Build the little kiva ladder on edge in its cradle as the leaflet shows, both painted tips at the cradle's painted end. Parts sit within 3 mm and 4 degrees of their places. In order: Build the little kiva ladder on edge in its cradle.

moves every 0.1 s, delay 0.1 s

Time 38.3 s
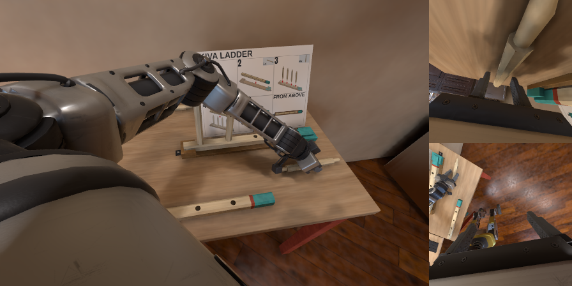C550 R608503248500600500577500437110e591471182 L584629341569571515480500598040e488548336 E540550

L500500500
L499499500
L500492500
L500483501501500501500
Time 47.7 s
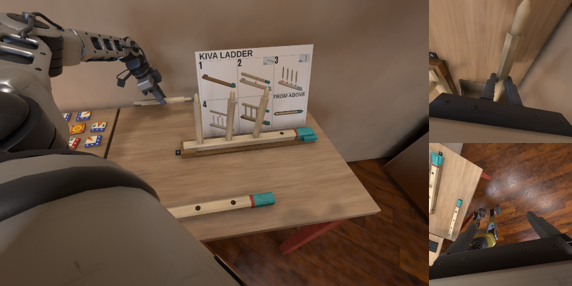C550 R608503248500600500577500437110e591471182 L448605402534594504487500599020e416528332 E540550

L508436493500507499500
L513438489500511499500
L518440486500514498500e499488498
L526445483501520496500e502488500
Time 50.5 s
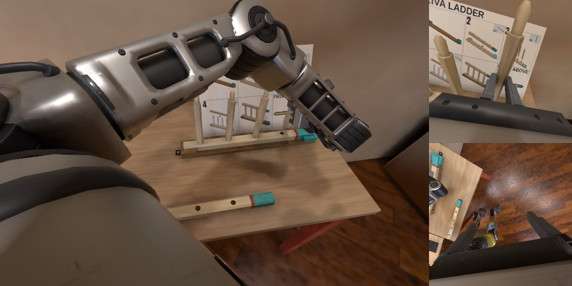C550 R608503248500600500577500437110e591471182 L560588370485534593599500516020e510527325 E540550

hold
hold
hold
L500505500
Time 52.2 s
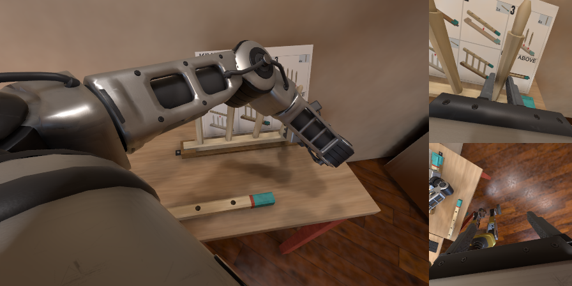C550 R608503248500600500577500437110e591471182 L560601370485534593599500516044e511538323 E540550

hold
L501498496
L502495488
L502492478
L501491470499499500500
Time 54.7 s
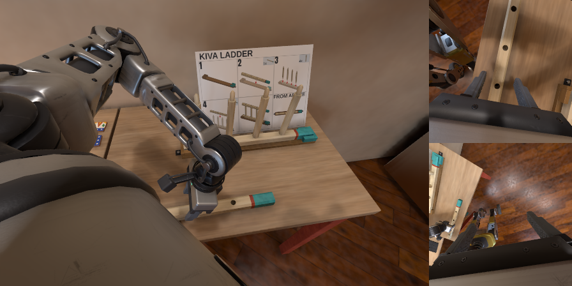C550 R608503248500600500577500437110e591471182 L481617299463593494483500598060e449540344 E540550

hold
hold
L501507500
L501516500
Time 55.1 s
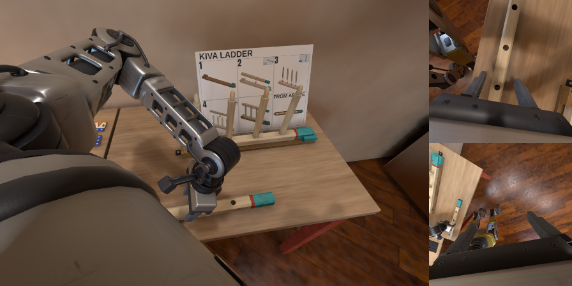C550 R608503248500600500577500437110e591471182 L481617299463593494483500598060e449540344 E540550

L500523500
L501525500
L501519500
L500512500500500499460
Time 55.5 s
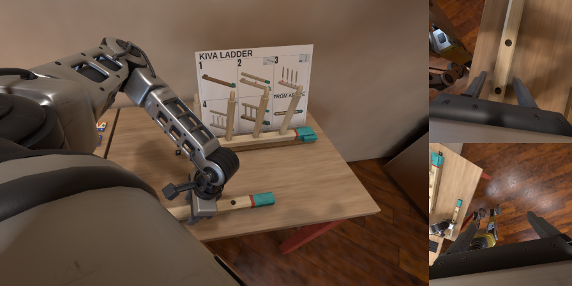C550 R608503248500600500577500437110e591471182 L481626299463592494483500599060e451545343 E540550

L500505500500500499460
L500501501500500500460
L500500500500500500468
L500498500
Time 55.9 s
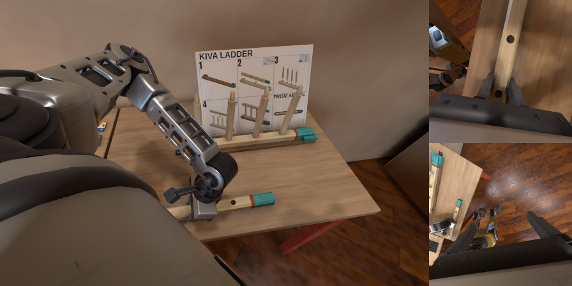C550 R608503248500600500577500437110e591471182 L481629299463593494483500599032e451546342 E540550

L500491500
L502481502
L508472510501502503500
L515466520503504507500
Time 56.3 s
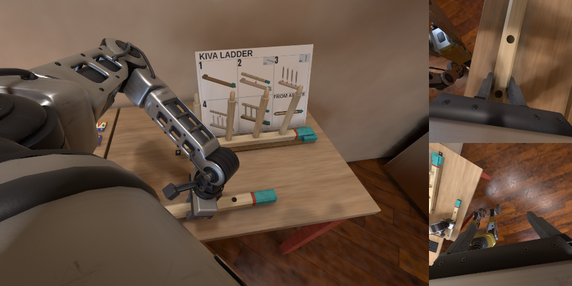C550 R608503248500600500577500437110e591471182 L482624299463593494483500599032e450544343 E540550

L523462531504505510500e528476505
L529461538505506511500
L531461541505506510500
L530462542504505508500e526472500
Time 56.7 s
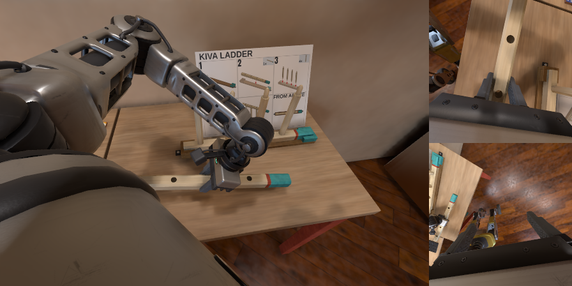C550 R608503248500600500577500437110e591471182 L492607314449586503492492599032e460535345 E540550

L530461542503503505500e523465498
L529460541502502503500e519461496
L529460540500500500500e515462494
L529459540499499497500e511466493
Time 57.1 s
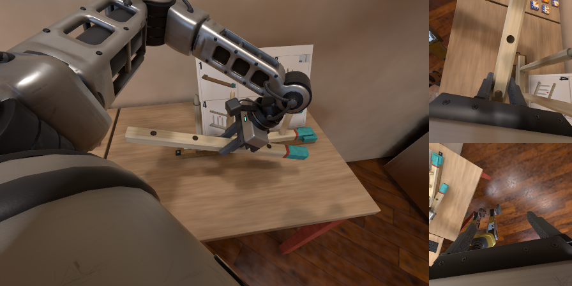C550 R608503248500600500577500437110e591471182 L507588335443582507496489599032e472516344 E540550

L530459540498497493500e505477495
L530461540497495491500e504486496
L531463539496495489500e508491496
L531466537496495488500e513492495
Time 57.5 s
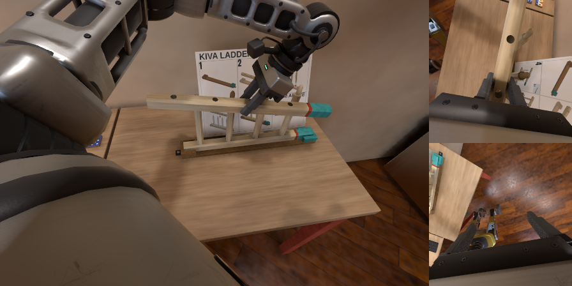C550 R608503248500600500577500437110e591471182 L518573350452588501490494599032e474510342 E540550

L526474532497495491500
L521484525498497494500
L512497515
L505506506
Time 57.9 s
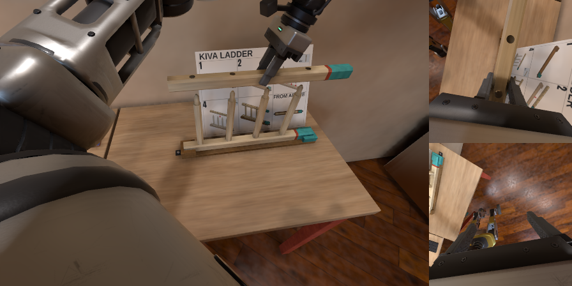C550 R608503248500600500577500437110e591471182 L529563363463593494484501599032e482508339 E540550

L501507502
hold
hold
hold
L500505500
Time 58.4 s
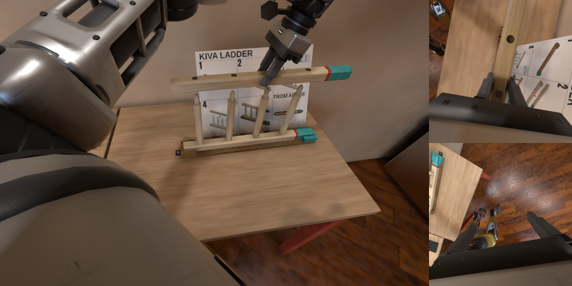C550 R608503248500600500577500437110e591471182 L529565364463593494485500599032e483509339 E540550

L500510500
L500514500
L500515500
L500515500
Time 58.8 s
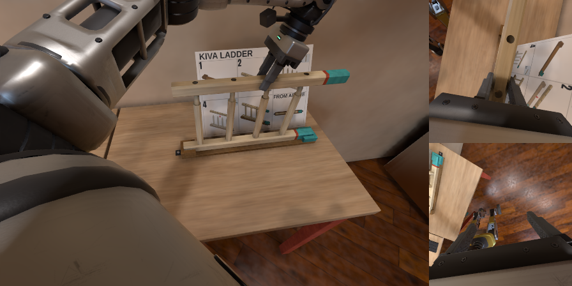C550 R608503248500600500577500437110e591471182 L529569364463593494485500599032e483511340 E540550

L500515500
L500512500
L500508500
L500504500
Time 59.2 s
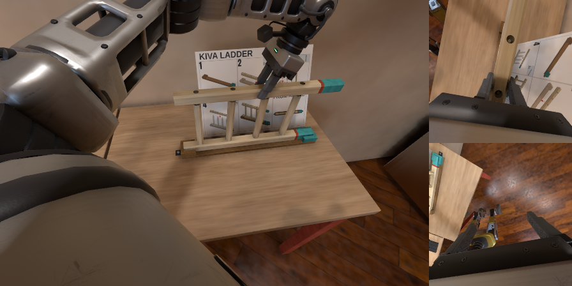C550 R608503248500600500577500437110e591471182 L529576364463593494485500599032e483515340 E540550

hold
hold
L500502500500500500528
hold
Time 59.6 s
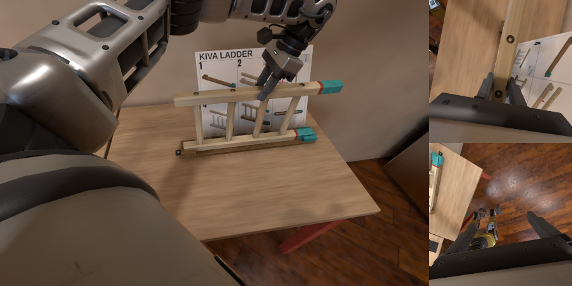C550 R608503248500600500577500437110e591471182 L529576364463593494484500599032e483515340 E540550

hold
hold
L500498500
L503491500
L507483500
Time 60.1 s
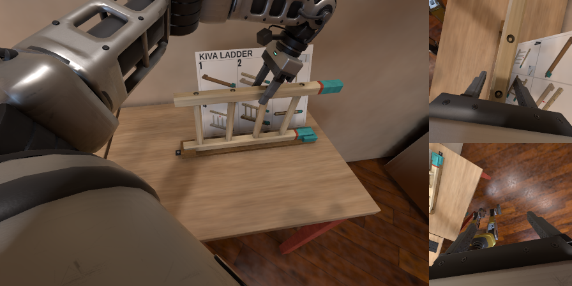C550 R608503248500600500577500437110e591471182 L529576364463593494484500599060e484514340 E540550

L510474500
L509467497
L498464486499501498500e490475498
L485466475e472468501
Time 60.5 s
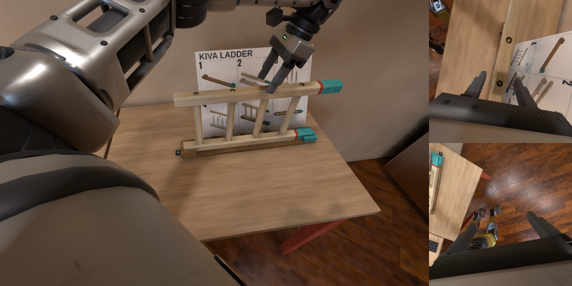C550 R608503248500600500577500437110e591471182 L533564363463593494485500599060e484507338 E540550

L478471474500500500500e470471500
L479477477501499502500e477475497
L486484485e485482496
L493491491
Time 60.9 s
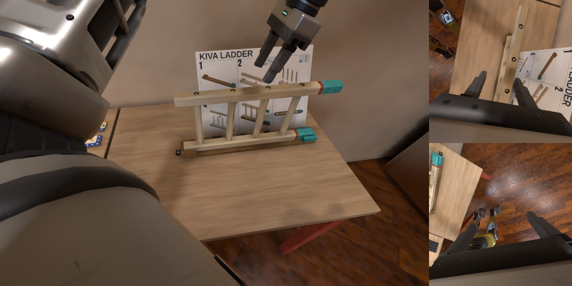C550 R608503248500600500577500437110e591471182 L525552352463593495485499599060e474496337 E540550

L497497496
L499499499
hold
hold
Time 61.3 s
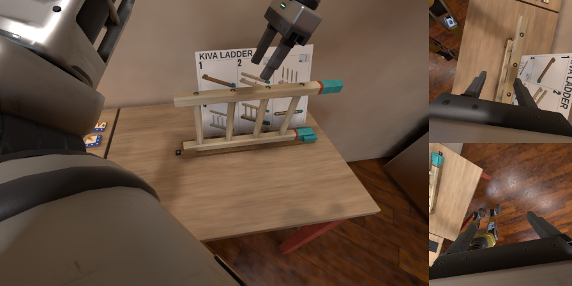C550 R608503248500600500577500437110e591471182 L523550351463593495485500599060e473496337 E540550

hold
hold
hold
hold
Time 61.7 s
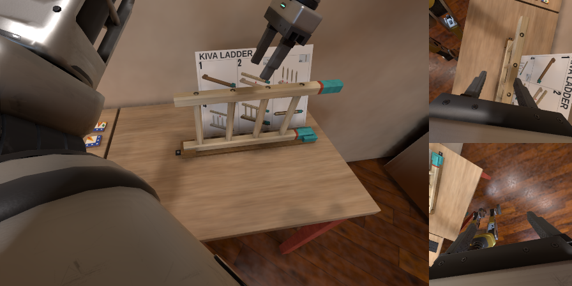C550 R608503248500600500577500437110e591471182 L523550351463593495485500599060e473496337 E540550

hold
hold
hold
hold
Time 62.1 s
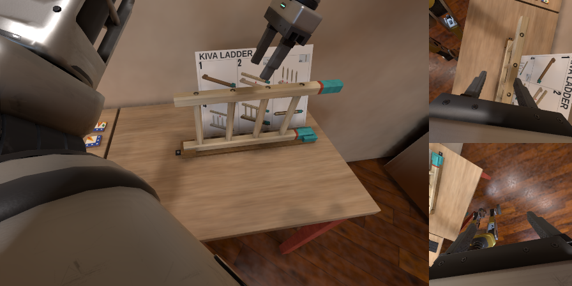C550 R608503248500600500577500437110e591471182 L523550351463593495484500599060e473496337 E540550

done
